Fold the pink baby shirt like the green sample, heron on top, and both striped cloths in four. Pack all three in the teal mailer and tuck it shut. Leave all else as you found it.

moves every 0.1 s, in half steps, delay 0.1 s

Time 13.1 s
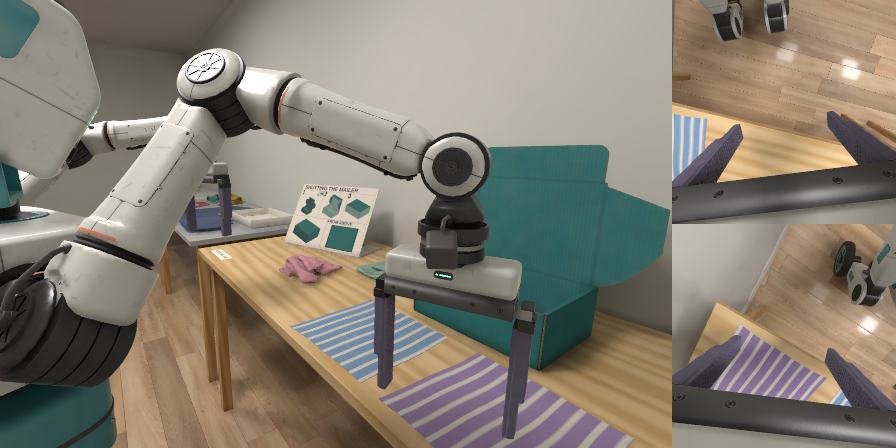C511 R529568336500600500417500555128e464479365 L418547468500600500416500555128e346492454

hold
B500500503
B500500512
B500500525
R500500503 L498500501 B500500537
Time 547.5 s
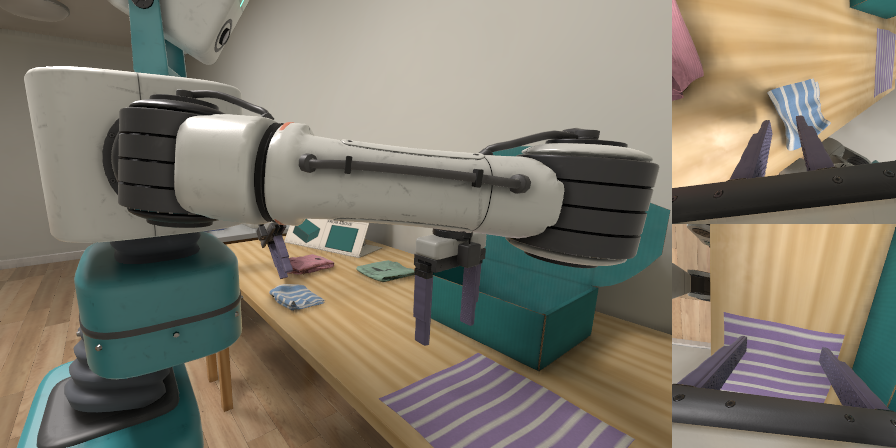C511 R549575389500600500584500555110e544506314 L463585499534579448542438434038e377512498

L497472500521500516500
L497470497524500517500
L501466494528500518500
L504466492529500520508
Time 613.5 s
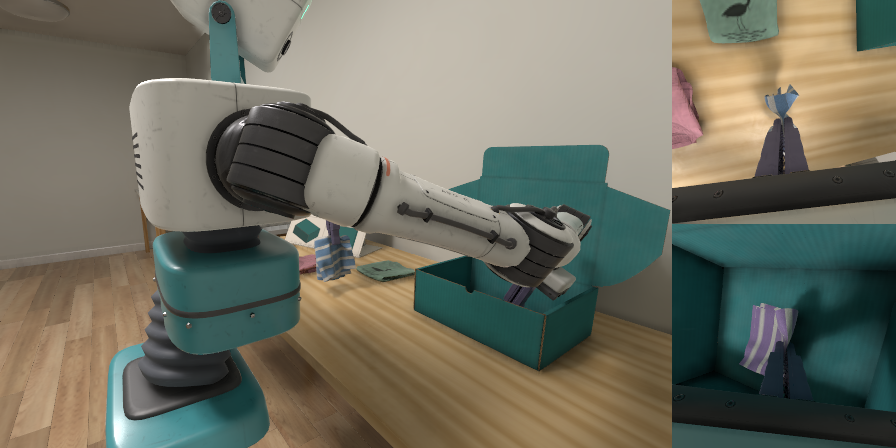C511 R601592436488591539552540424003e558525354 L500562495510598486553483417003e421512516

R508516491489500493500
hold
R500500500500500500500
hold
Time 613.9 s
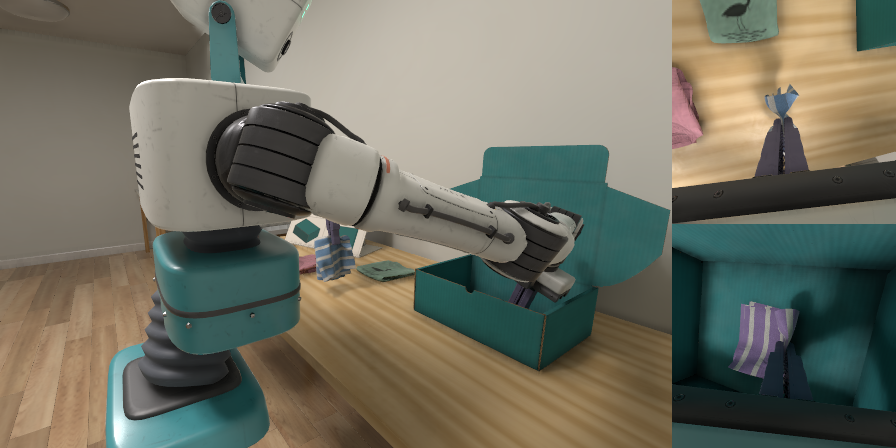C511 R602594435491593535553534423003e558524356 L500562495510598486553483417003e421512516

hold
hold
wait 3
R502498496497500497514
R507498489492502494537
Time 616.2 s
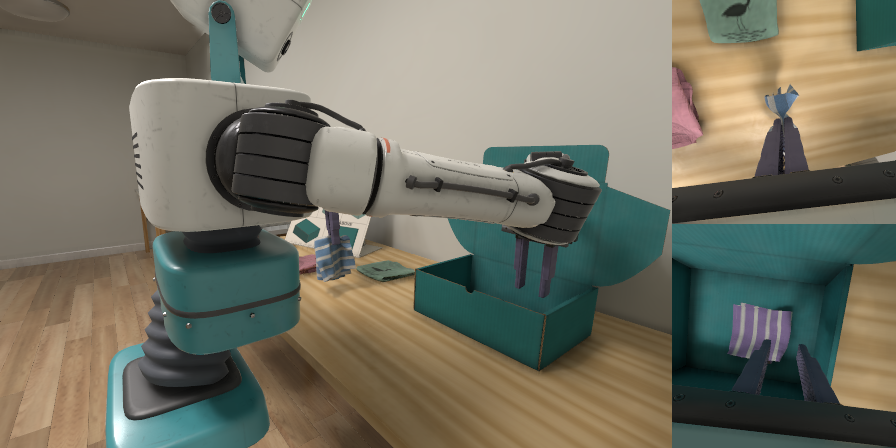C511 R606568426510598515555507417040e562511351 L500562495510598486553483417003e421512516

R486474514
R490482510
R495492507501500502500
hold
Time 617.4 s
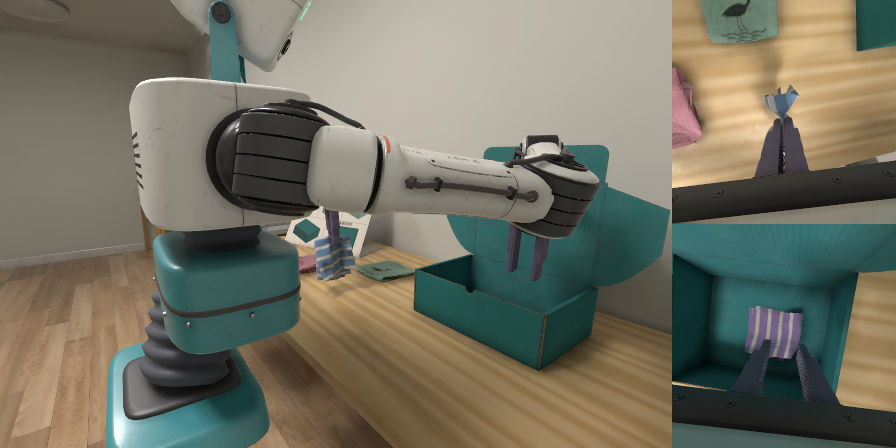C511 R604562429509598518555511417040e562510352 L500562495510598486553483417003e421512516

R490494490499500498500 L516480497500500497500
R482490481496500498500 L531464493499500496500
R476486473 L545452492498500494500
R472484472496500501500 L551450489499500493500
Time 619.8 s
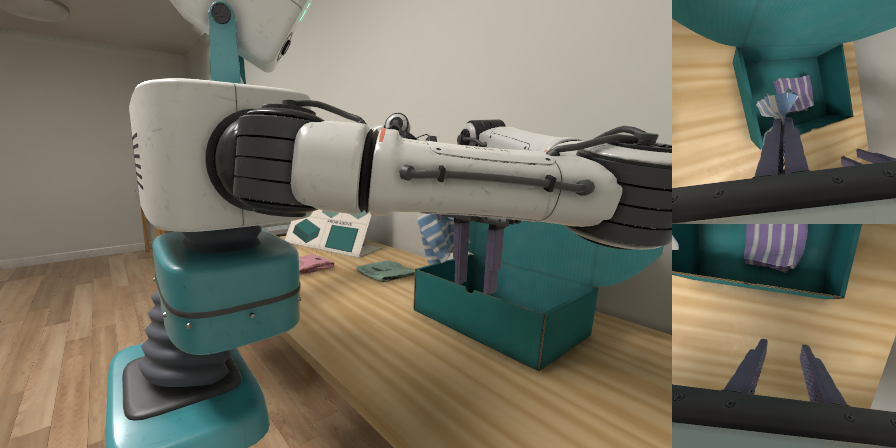C511 R563559400502600501555500416050e564507325 L572539464541586470544453424003e477509495

R473510486498500504500 L555508460492500491500
R477512488 L553510457494500492500
R481510490 L549512455495500494500
R485508491 L546516455495500494500
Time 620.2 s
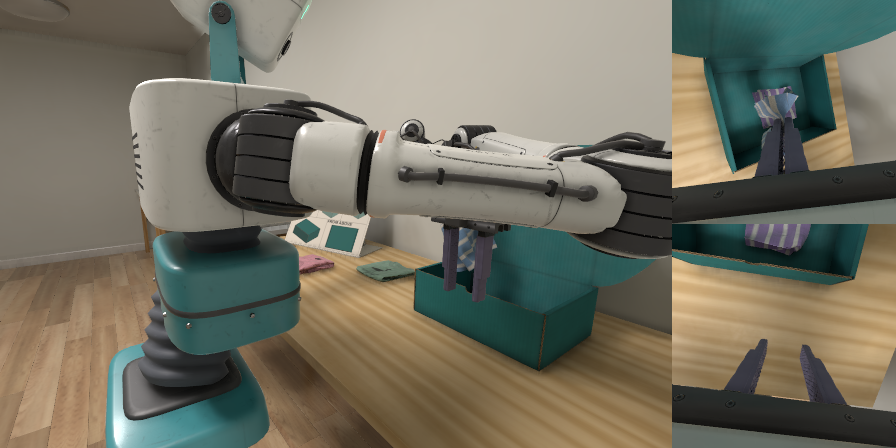C511 R558561397501600500555500416050e563508323 L584541454545582466541447426003e484509488

R488506495 L546522455494500492500
R489506496 L545526453493500495500
R492508496 L543530455493500495500
R493508495 L540534454495500494500
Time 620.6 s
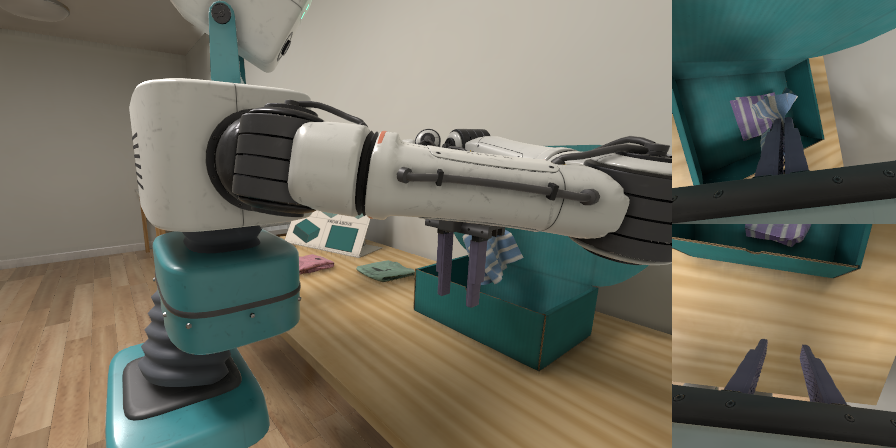C511 R555563396501600500555500416050e563509322 L594546444548579461539442429003e490512479

R492506496 L537538457496500495500
R493506498 L534540459497500497500
R496506498 L531544462
R497504497 L528548464499500498500
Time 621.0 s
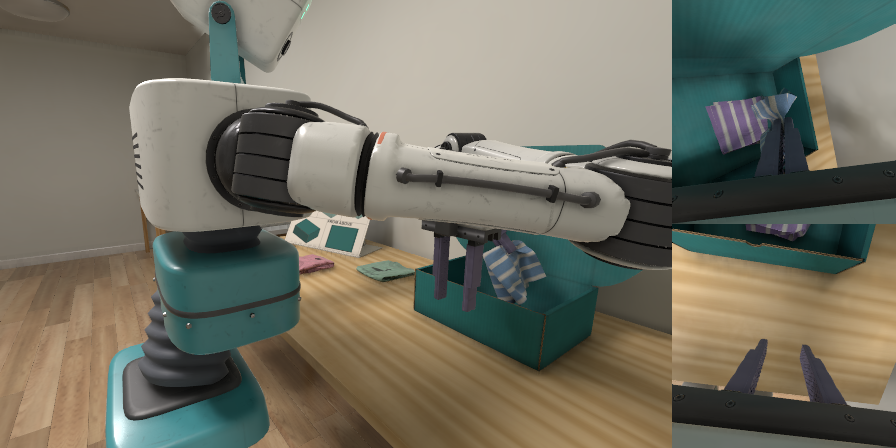C511 R554564395500600500555500416050e563510321 L601555434549577459537439430003e494514468

R497504497 L525548467
L518536475499500498500
R499502498 L511522486
L503512495
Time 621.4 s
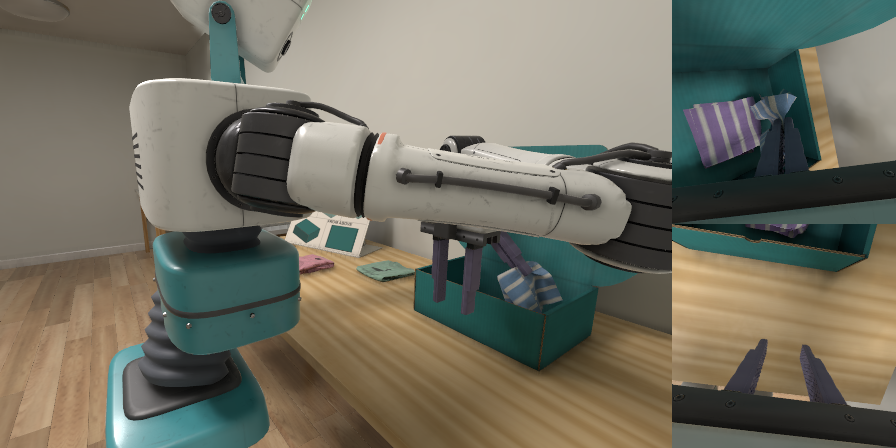C511 R553565395500600500555500416050e562510321 L606563428550576458537438431003e497515461

hold
hold
hold
hold
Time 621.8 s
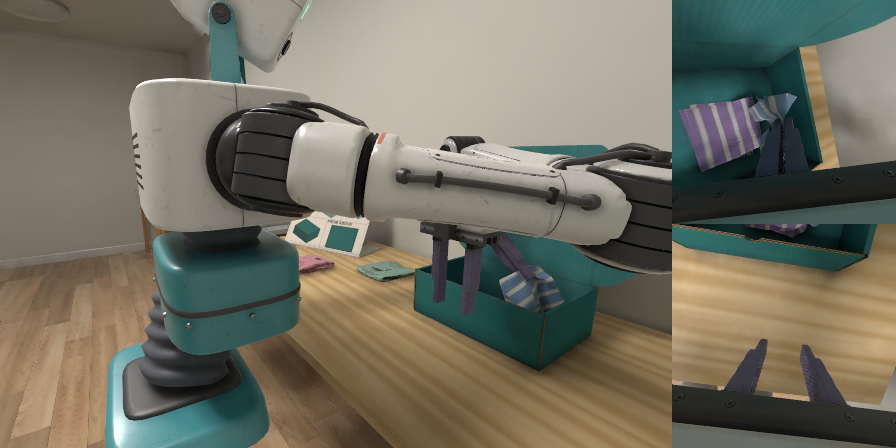C511 R553565395500600500555500416050e562510321 L606565427550576458537438431003e497515460

hold
hold
hold
hold
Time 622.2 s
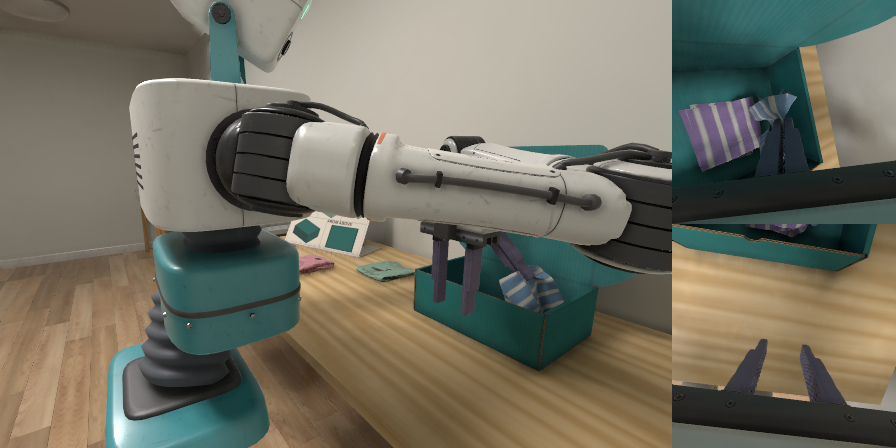C511 R553565395500600500555500416050e562510321 L606565427550576458537438431003e497515460

hold
hold
hold
hold
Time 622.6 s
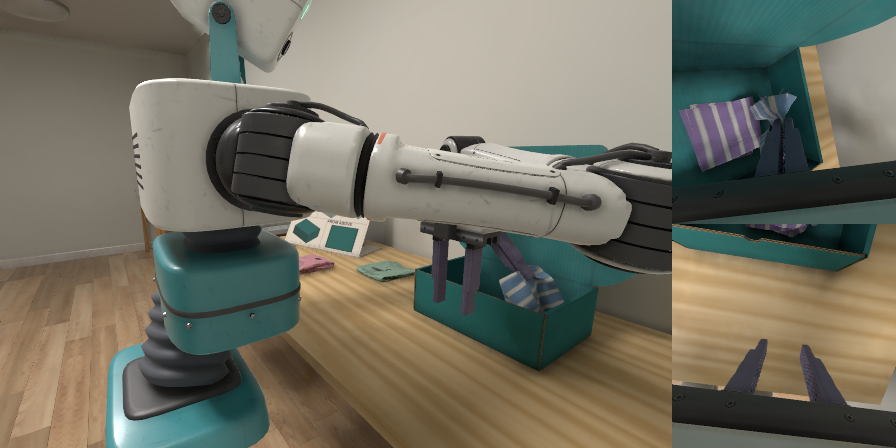C511 R553565395500600500555500416050e562510321 L606565427550576458537438431003e497515460

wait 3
L500502500
L498520504499500498500
L493536514496500498500
L481538531
L471530544498500501500
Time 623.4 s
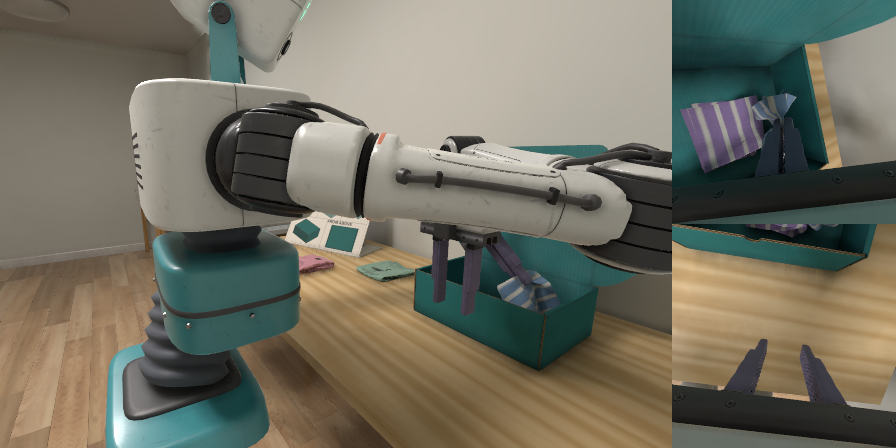C511 R553565395500600500555500416050e562510321 L605570430551575457536436432003e495520463

L465528552500502503500
L463530553502502506500
L464538550507500512500
L467544545513500515500
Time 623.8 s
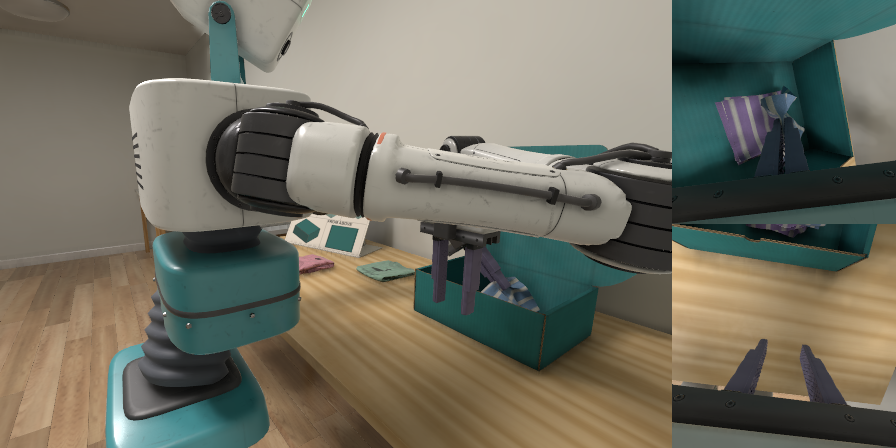C511 R553565395500600500555500416050e562510321 L597577441548577458538439431003e490524472

L474546537518500519500
L480546532522498521500
L485536523522498518500
L490526516518500516500
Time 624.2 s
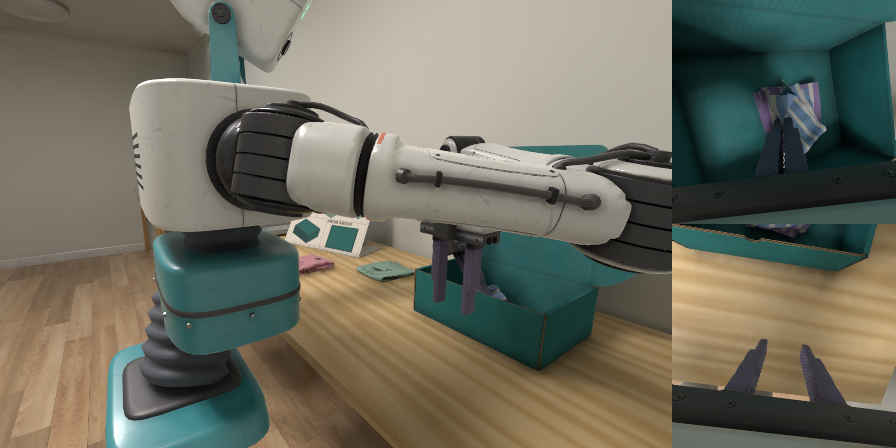C511 R553565395500600500555500416050e562510321 L592587449537588470546455424003e493521467

L495512509510500510500
L498504501
hold
hold
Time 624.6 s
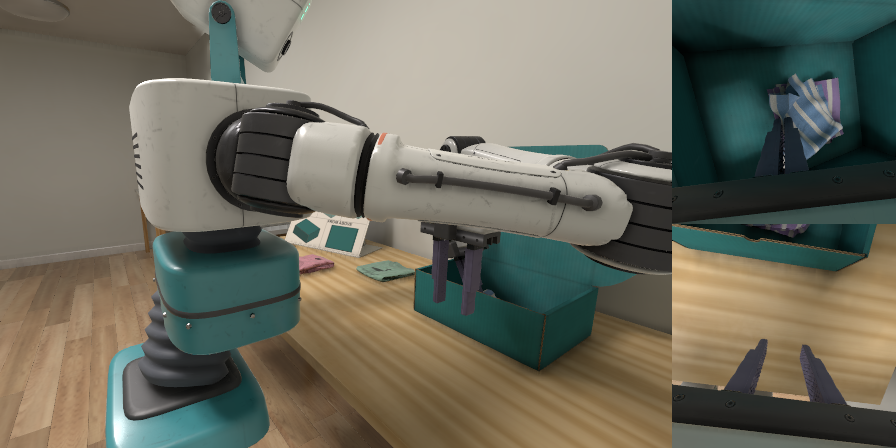C511 R553565395500600500555500416050e562510321 L591590451532592476548462421003e495519463

hold
L500500500501498502500
L498500504503494503500
L495500507502488506500
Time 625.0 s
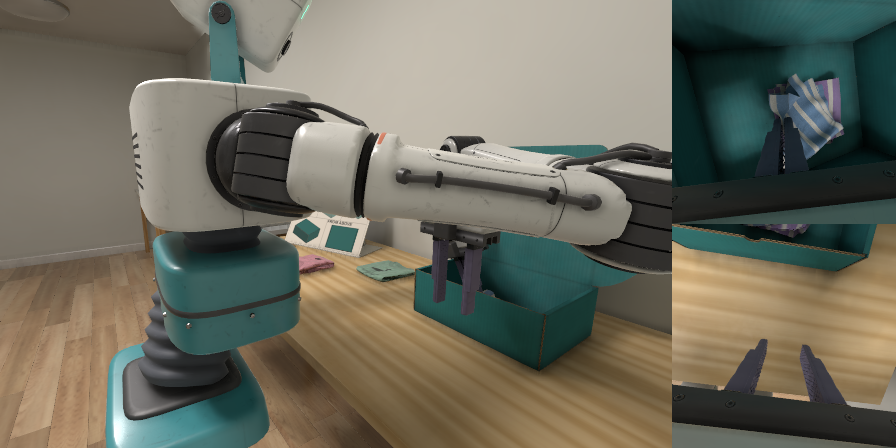C511 R553565395500600500555500416050e562510321 L591590451531592477550463421003e495519463

L495500509501484507500
L495500509502484509500
L495500512502482509500
L496502511502482509500
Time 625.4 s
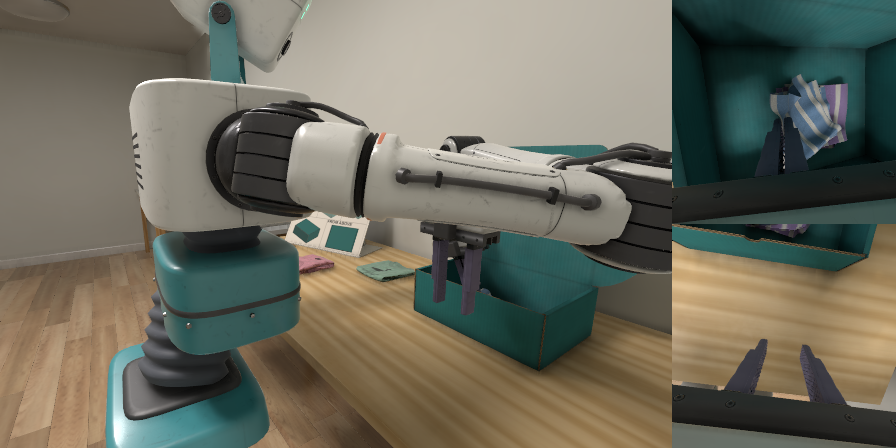C511 R553565395500600500555500416050e562510321 L590590453528594482560468427003e496517461

L495502512504482507500
L496502511504482507500
L497506513502484506500e514482457
L498504507501488504500e510486468
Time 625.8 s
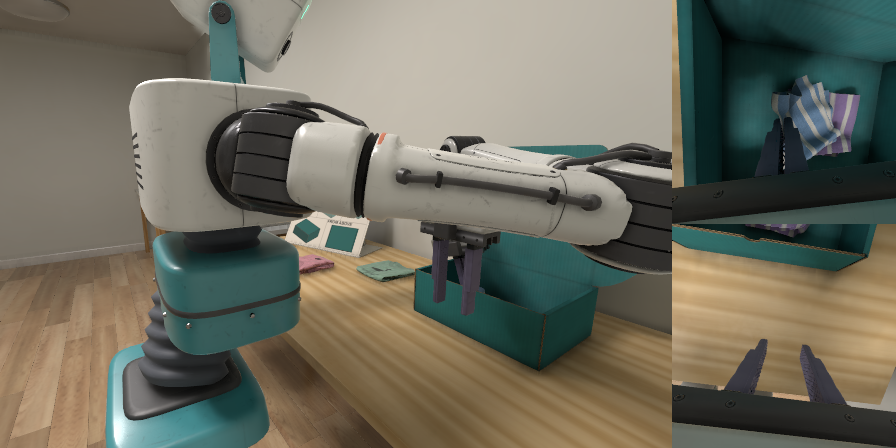C511 R553565395500600500555500416050e562510321 L589590456525596487572473436003e499514454

L497502505503492503500
L498500504501496502500
L498500501
hold
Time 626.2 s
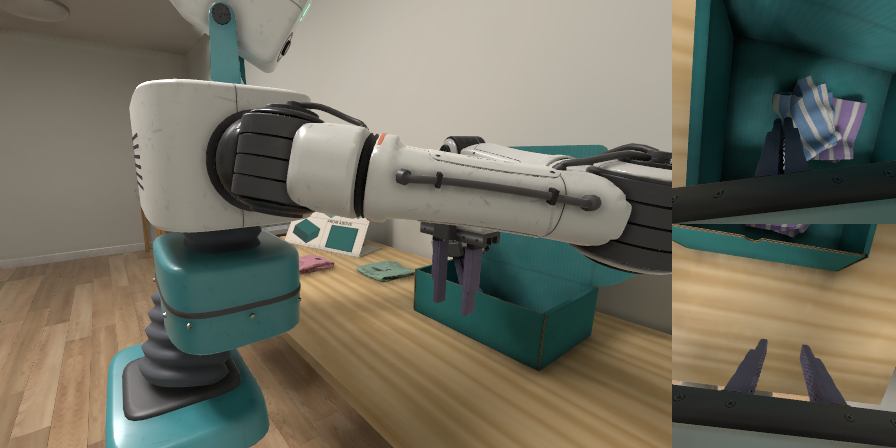C511 R553565395500600500555500416050e562510321 L589591457524596489575475440003e499513453

hold
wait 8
L495500504503500503518
L490500510505498503525e501502507
L483498517509500505500e488518546
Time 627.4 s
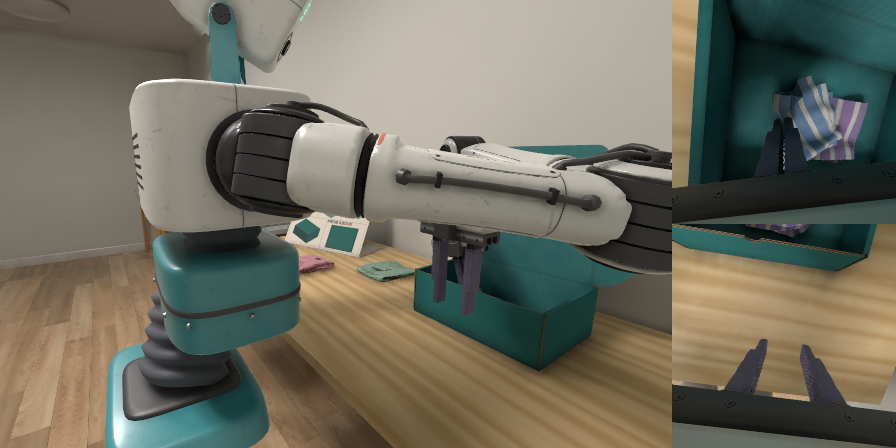C511 R553565395500600500555500416050e562510321 L588591457523597491576477439003e499513453

L471498521514500507500e479526566
L467498519514502507500e480516560
L472490513511506504500e481508549
L479478506508512501500
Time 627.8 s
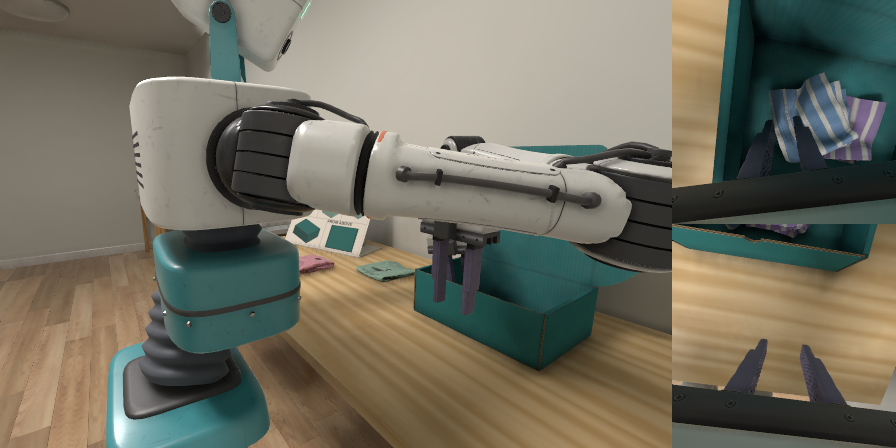C511 R553565395500600500555500416050e562510321 L582590462519598500576486437028e494517467

L487466503506516501500
L493460501504518499500
L497458497503516497500
L499458496502514499505
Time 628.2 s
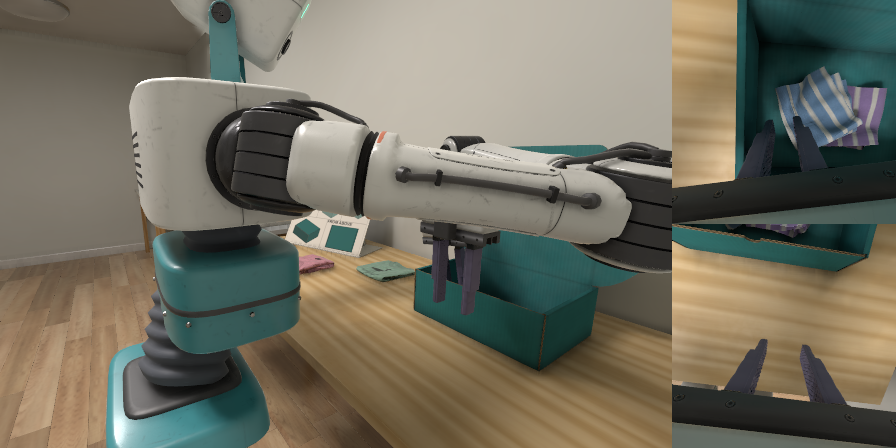C511 R553565395500600500555500416050e562510321 L580583462520598502568488427028e492515473

L502460493502514499500
L502462490500512497500
L504462489499510496500
L507462486498510494506
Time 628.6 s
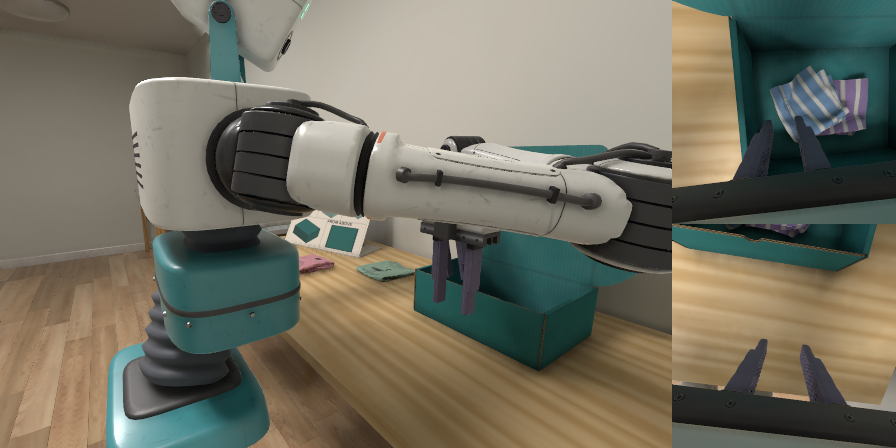C511 R553565395500600500555500416050e562510321 L580574461522598501560487421033e492511475

L509462482496510495500
L510462481496508495500
L512464480495508494500
L512470483495506494505
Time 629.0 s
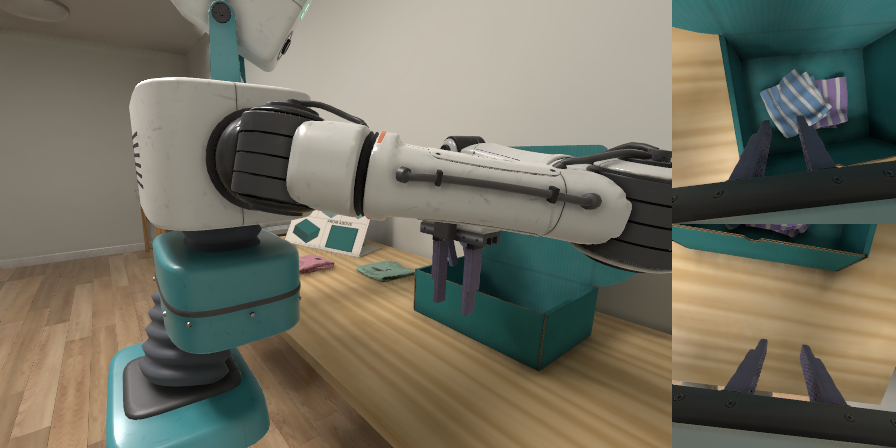C511 R553565395500600500555500416050e562510321 L582565457526597497554483418039e492508476

L508478488496502495500
L506488492497502497500
hold
hold
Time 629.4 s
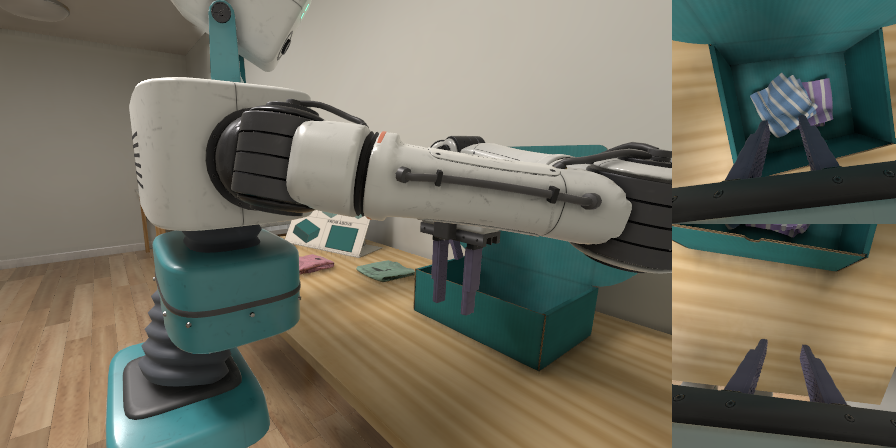C511 R553565395500600500555500416050e562510321 L584561454529596494551479417044e492507476

hold
R503496503 L488496504500500503500
R505492506 L475492510501498504500
R510486512500498500500 L455482521502498506500
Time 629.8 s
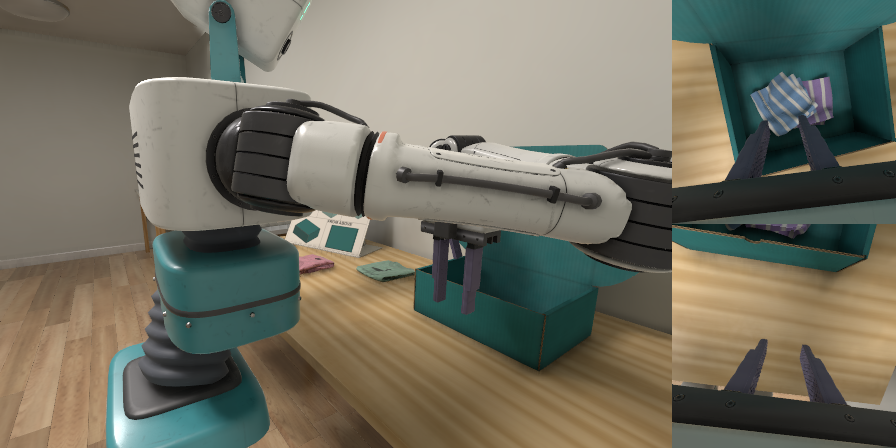C511 R554564395500600500555500416050e563509321 L581560455527596494552480417044e491507478

R517482517 L439476529502500509505
R518480522500498497500 L430476534500500510500
R518482522500496497500 L429482537502500512500
R521486522502496499500 L431492539502502512500
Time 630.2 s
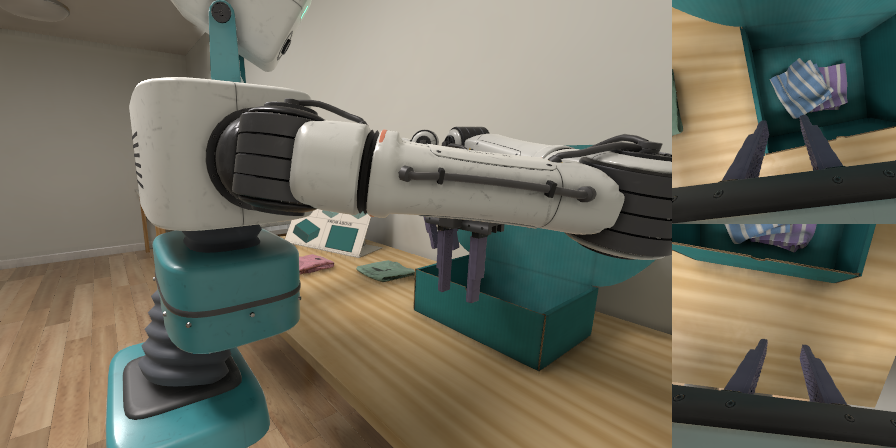C511 R557561399501600500556500417050e563508325 L569556462522597496553484417049e485506486

R521490522502496499500 L431498539503504510508
R519490523502496499500 L430502541503508510500
R517490524503494497500 L430504541503512510505
R520490525503494497500 L430506544506518511500
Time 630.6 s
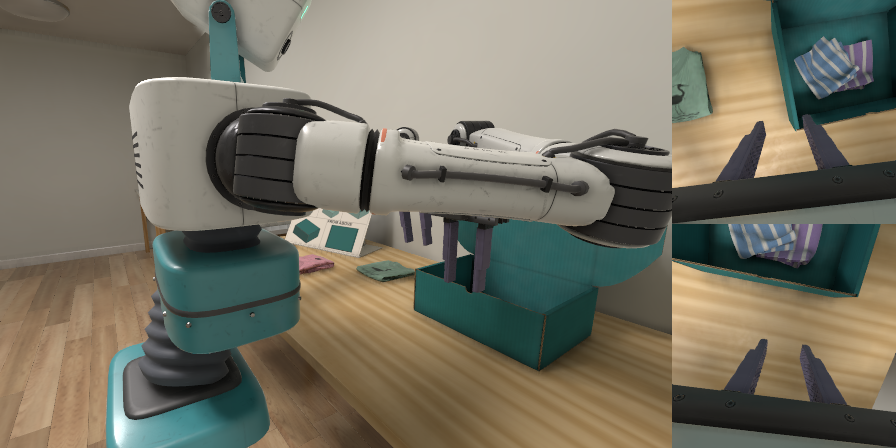C511 R562558404502600502560500420050e564506330 L552555472514599498549491413062e474507498

R520490525503496497500 L430504544506520511505
R520492525503496497500 L431504546505524509500
R520492528505494496500 L433506547505526509506
R521494529505492496500 L434508546504526507500
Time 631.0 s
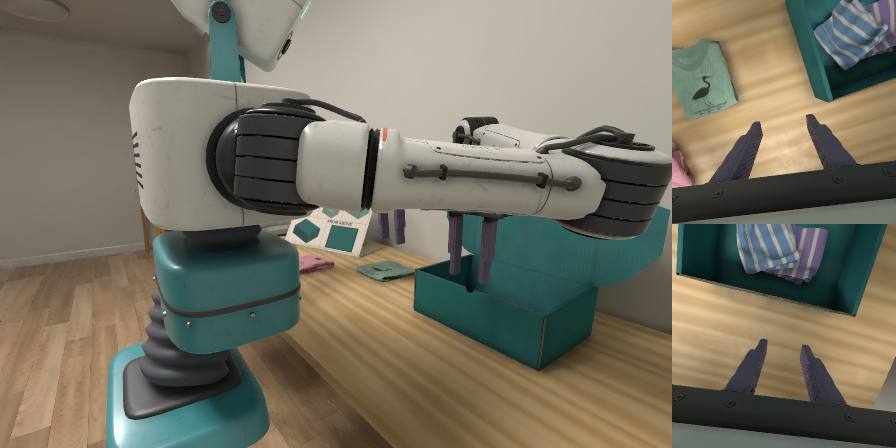C511 R566556410504600505563501422050e564505334 L537556483508600501533498406073e462507506

R521494529503494497500 L436508548504528507505
R520496530503494497500 L437508549504528507500
R521496532503494495500 L440508549502528506504
R522498534503492495500 L442508550501528504500
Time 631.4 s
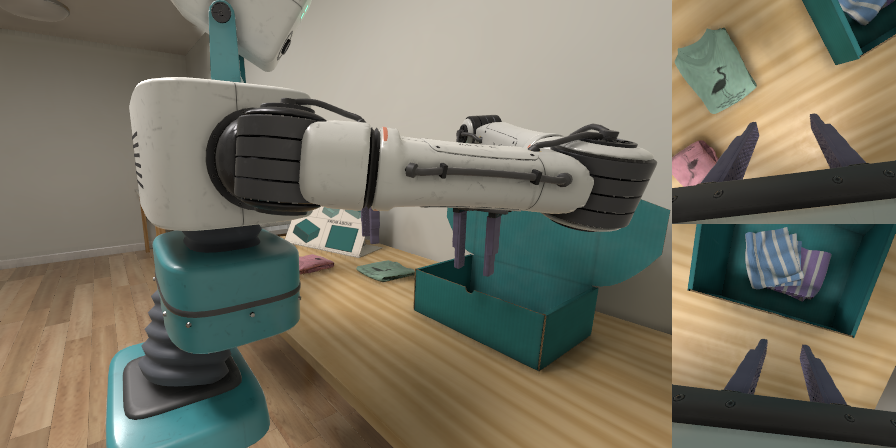C511 R571555417506600507567501426050e564505339 L523558494504600502512501401082e449507512

R523500538505492496500 L442506550500526503505
R524502542505492496500 L445508550500528503500
R525502547505492496500 L445512550498530504506
R526502551506492495500 L446512551498530504500
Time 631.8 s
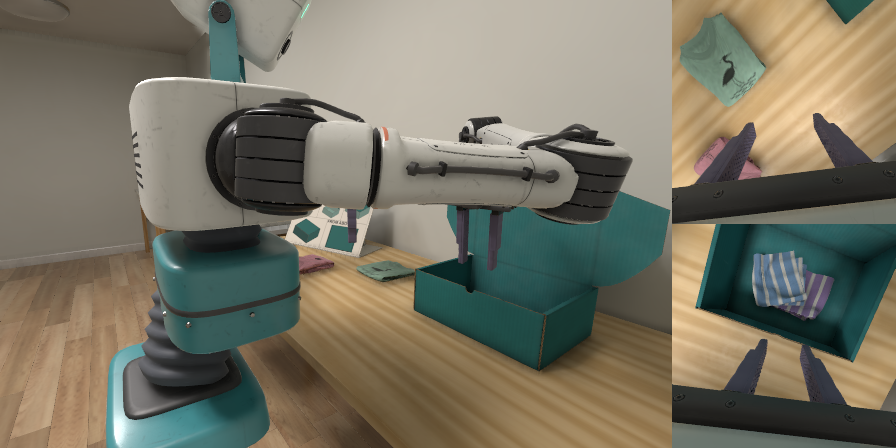C511 R577555426508599510571502430050e564504346 L510560505502600501490501401093e436507515

R526504554506492495500 L448512553500530503500
R524504555506490495500 L448514553500532503500
R526504557505490493500 L449516552500534503500
R526506557505492493500 L451516550501534502500
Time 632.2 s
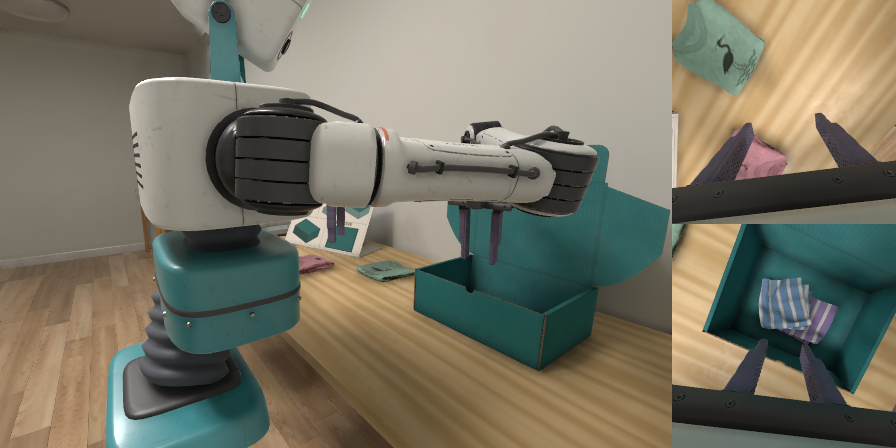C511 R583556438511598514576501435050e562503356 L499563517500600500466500406093e425507516

R524508555506492495500 L452516552500532500507
R523510551506490495500 L452516552500532500500
R522514549505490496500 L455516550500532500500
R521526548505492496500 L457516548501532502500
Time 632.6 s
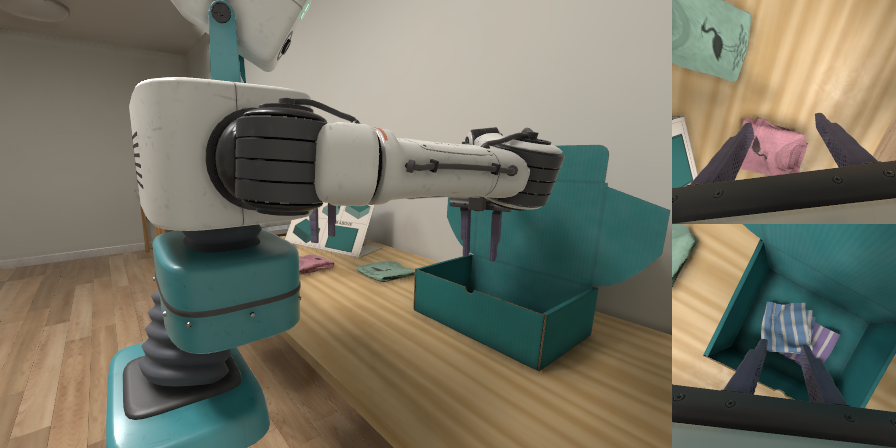C511 R588559450512597519581501441050e559503366 L489567529500600500444500417100e415507516

R520540546505494496500 L458518550501532502500
R518552544505494496500 L460520549500532500500
R517554543505492496497 L463520546500530500500
R513542531 L473516533500522500500
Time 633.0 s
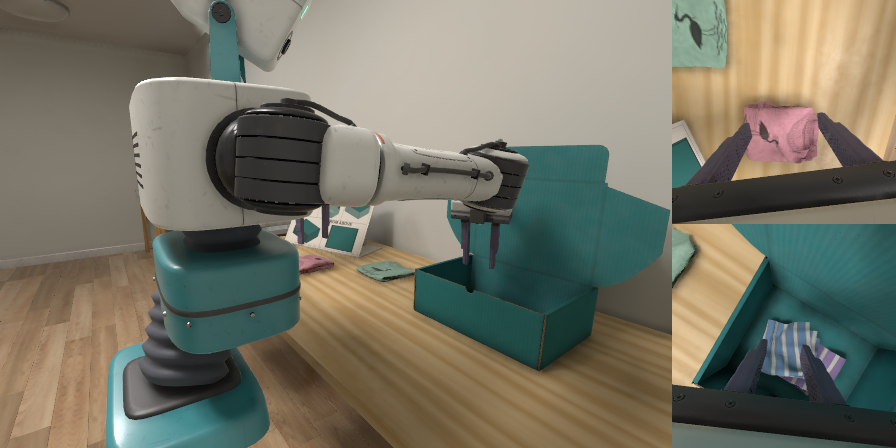C511 R592569460513597522584501446050e553507376 L480571539500600500425500433100e409506515

R507526518502498499500 L485508520500514500500
R504514507502498499497 L492502509
hold
hold
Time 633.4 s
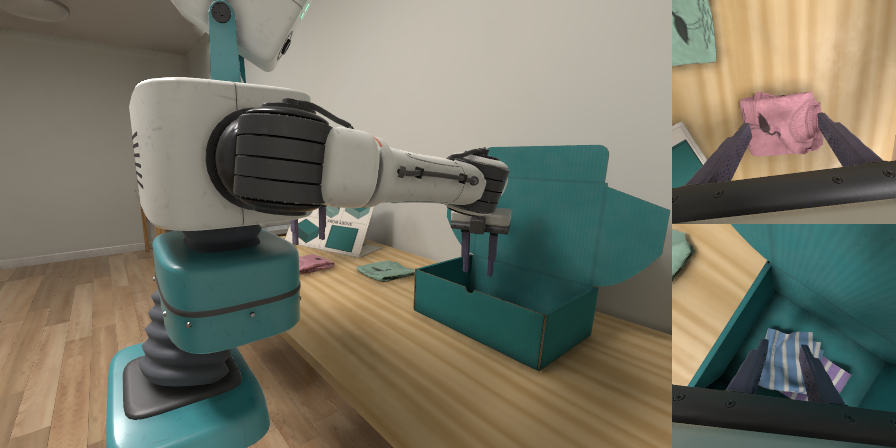C511 R593573462513596523585501447047e551508379 L478572542500600500421500438100e408506515

hold
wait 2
R501508504
R505518509502502499500
R507532512503504495500
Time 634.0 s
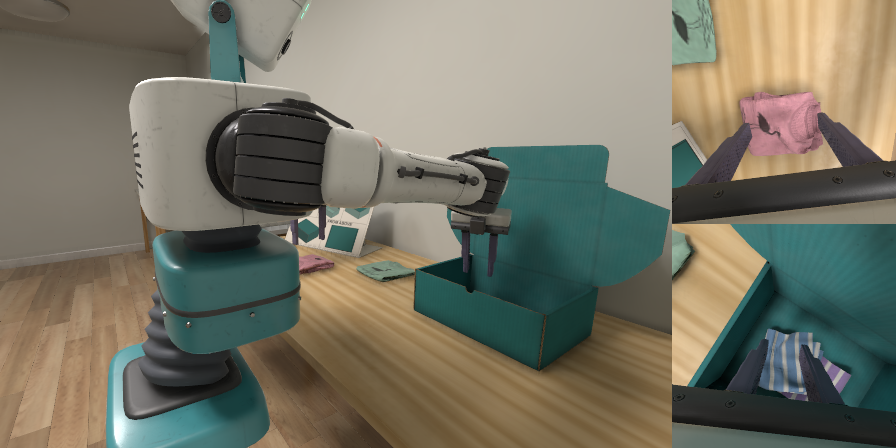C511 R594574463514596523585501447047e550509380 L478572542500600500422500438100e408506515

R511542514503504495497
R510546512503504497500
R509548511503504497497
R506550508
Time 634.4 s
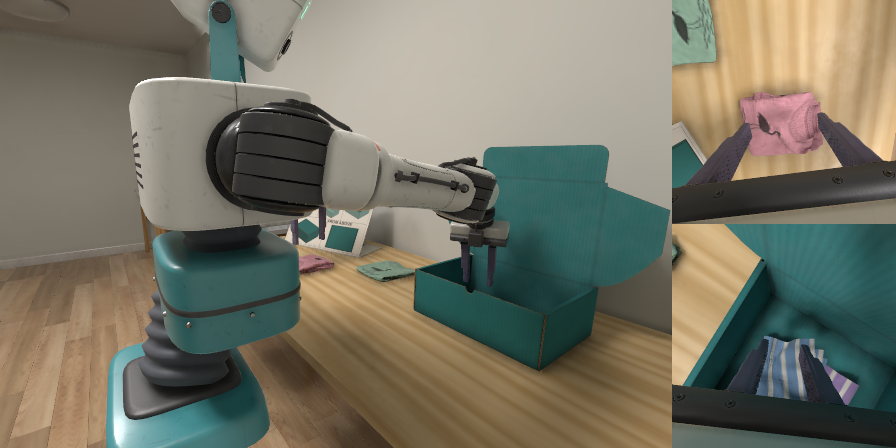C511 R596583465517595525583500444044e547513384 L478572542500600500422500438100e408506515

R507548505
R505536503
R501524502
hold
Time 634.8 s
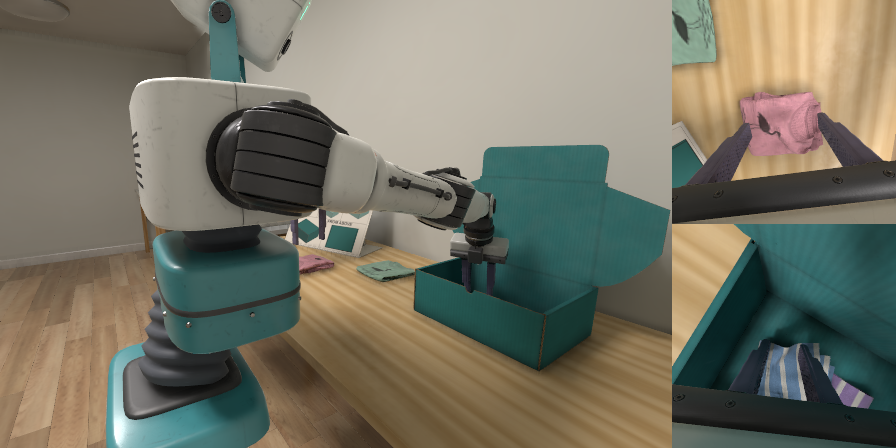C511 R597592466518595525583500444044e542516389 L478572542500600500422500438100e408506515

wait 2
R500500500
hold
R500502500
R500504500
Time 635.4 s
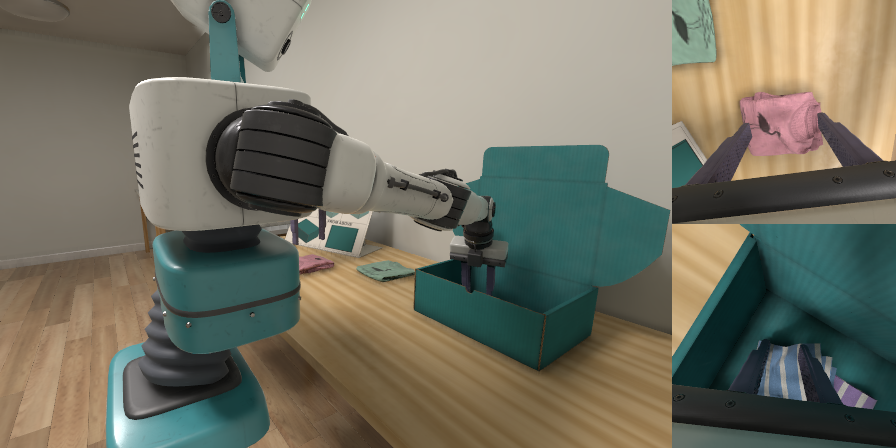C511 R597593466518595525583499444044e541516389 L478572542500600500422500438100e408506515

R500508500
R500510500
R500512500
R500512500
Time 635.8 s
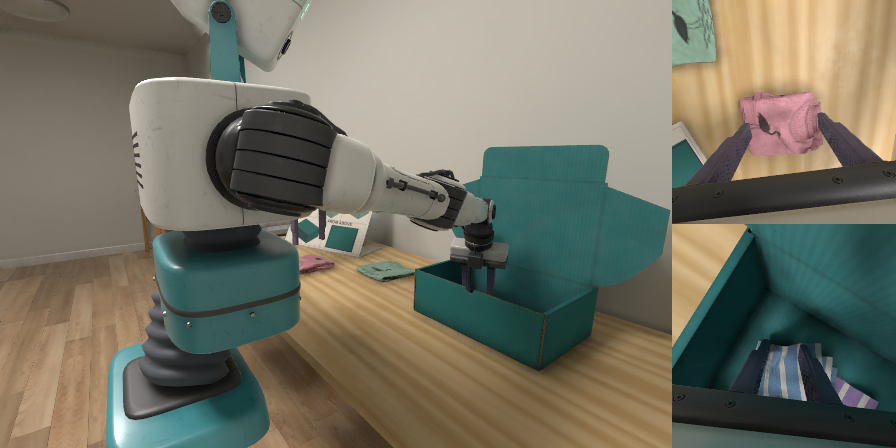C511 R597595466518595525583500444044e539516391 L478572542500600500422500438100e408506515

R500512500
R500512500
R500514500
R500500500500500500500 Le501500502
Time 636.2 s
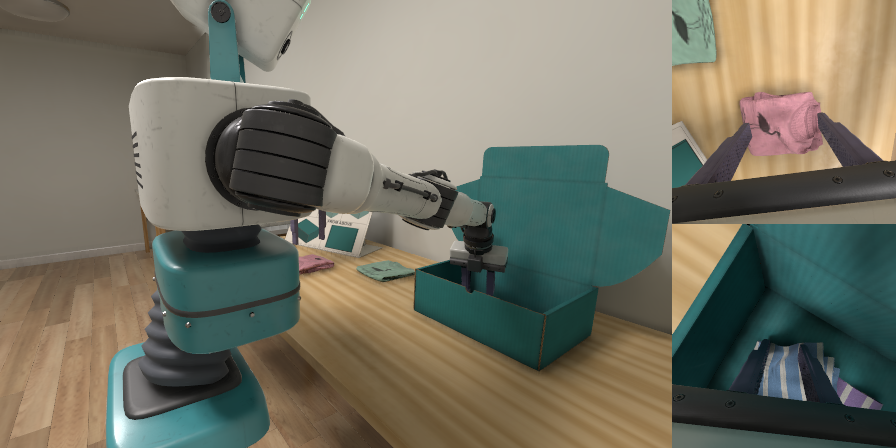C511 R597596466518595526583499444044e537517393 L478572542500600500422500438100e408507515

hold
hold
hold
hold
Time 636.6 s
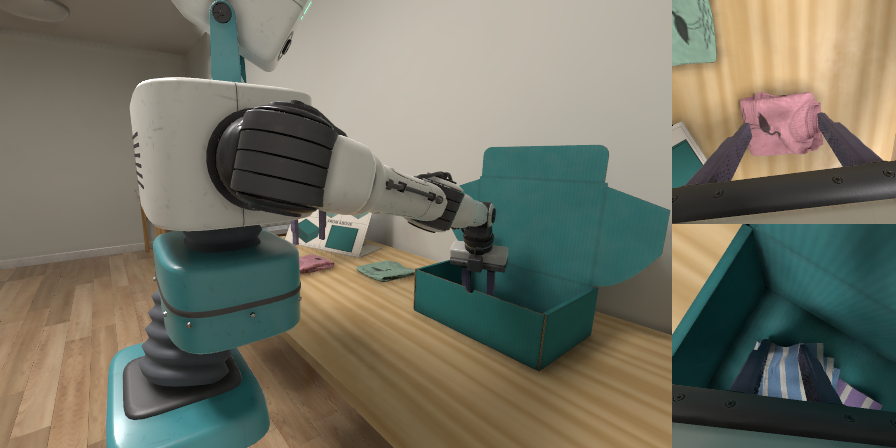C511 R597596466518595526583499444044e540517391 L478572542500600500422500438100e408506515

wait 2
R500502500500500500505
R502502499500502500500
R502502496500504500510
R503504495498504501500
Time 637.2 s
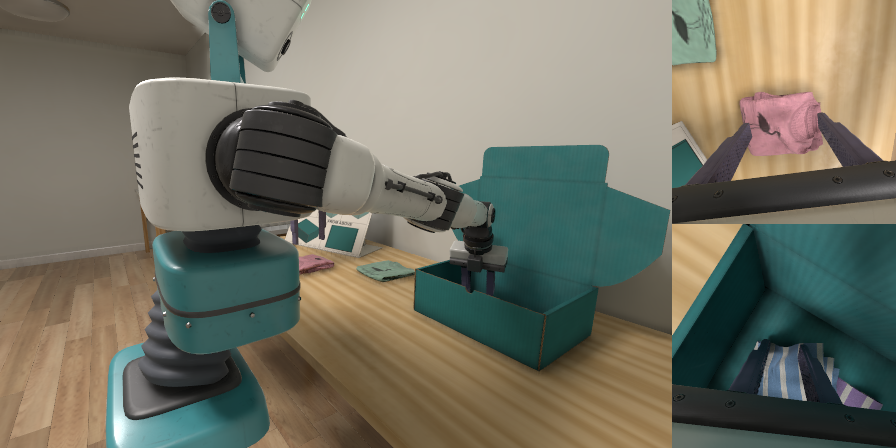C511 R597596466518595526582499443044e540517391 L478572542500600500422500438100e408506515

R503504495498504501505
R502504496498506501500
R503506495500506500505
R503506495500504500500
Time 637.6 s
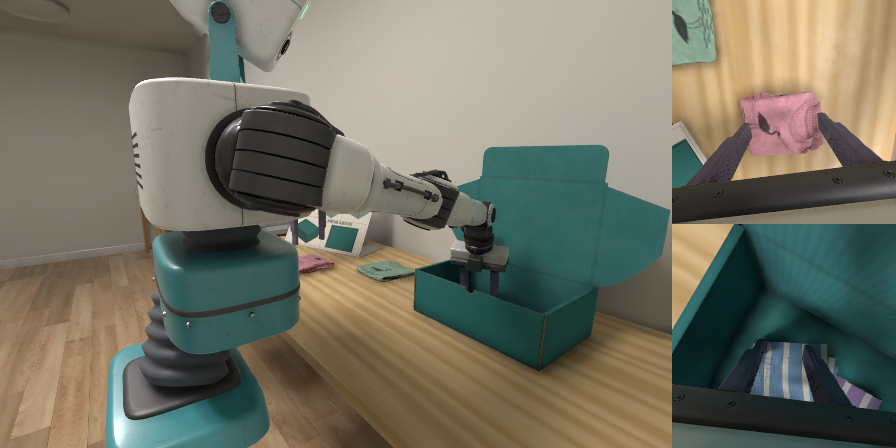C511 R598596465519595525580499440062e538517392 L478572542500600500422500438100e408506515

R504506492498504501505
R504506492500506503500
R505506493500506503505
R505506493498506501500
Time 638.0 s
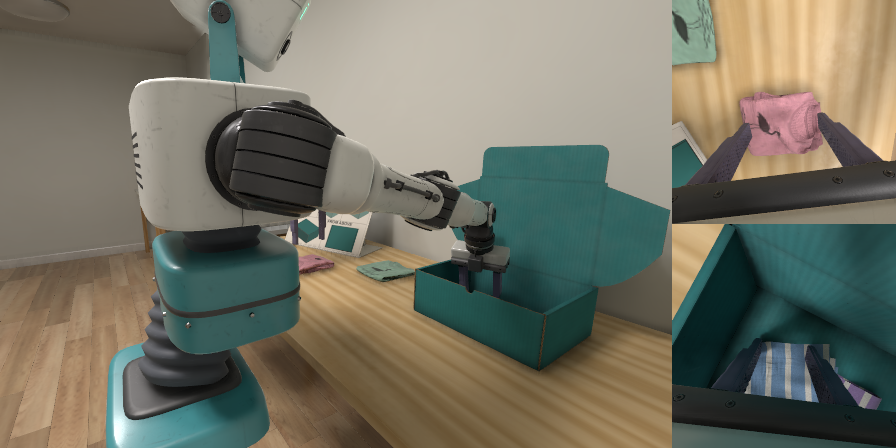C511 R598596465519595524578500438071e538516392 L478572542500600500422500438100e408506515

R502508493
hold
hold
R502496499e521504478
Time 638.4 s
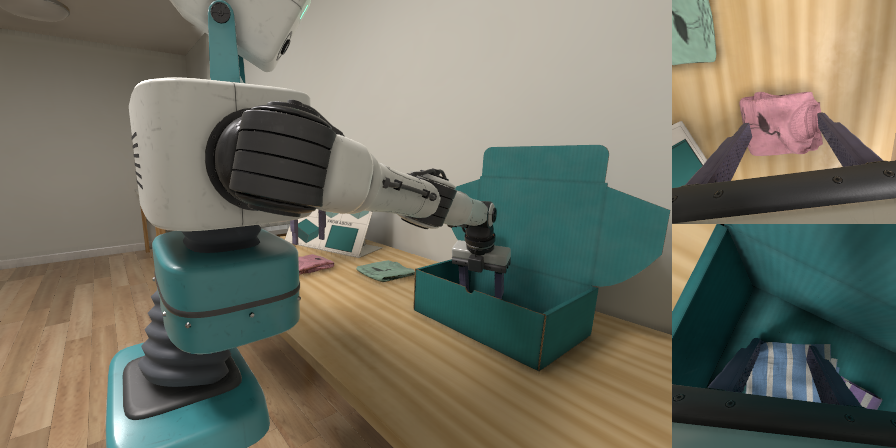C511 R599596464520595523577499436071e537516393 L478572542500600500422500438100e408506515

R499486493e543508455
R496470485501502502500e559500439
R492448484501504502500e553488441
R488448479500504503500
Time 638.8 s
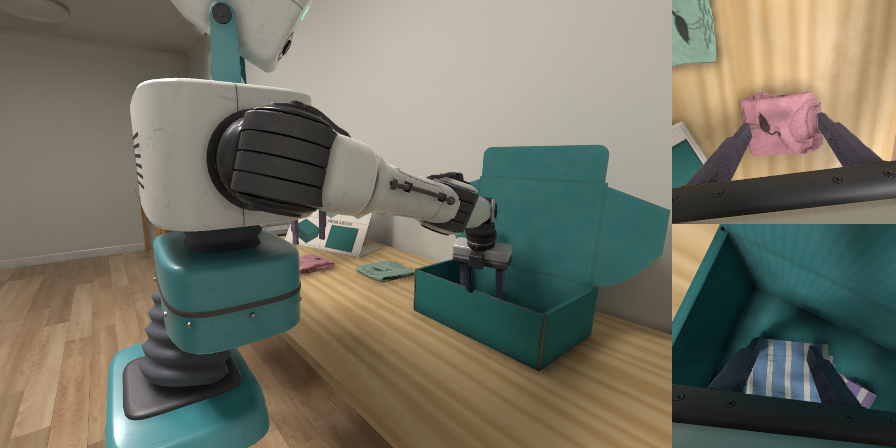C511 R599592463520595523576500436071e545517384 L478572542500600500422500438100e408506515

R489446480500504503500
R489448478499508506500
R488448473498510507500
R488450473496512508500
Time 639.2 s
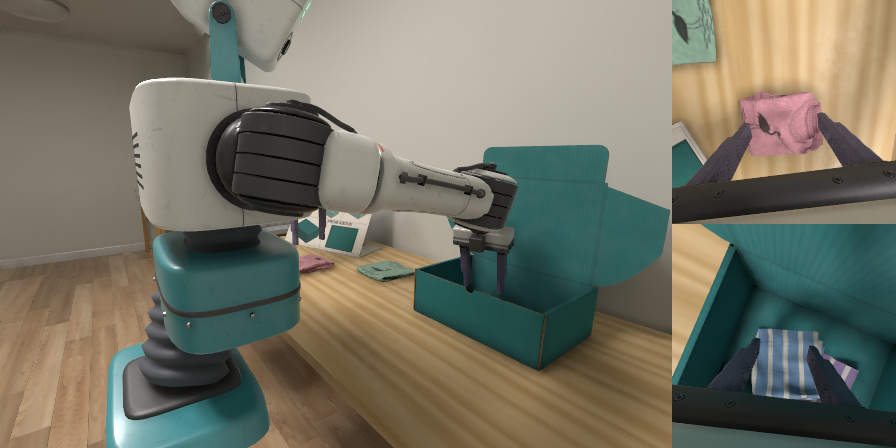C511 R596579457519596522573501431071e555512372 L478572542500600500422500438100e408506515

R488452473496514508500
R487450472496514508500
R487450469495514507500
R487452469495514507500
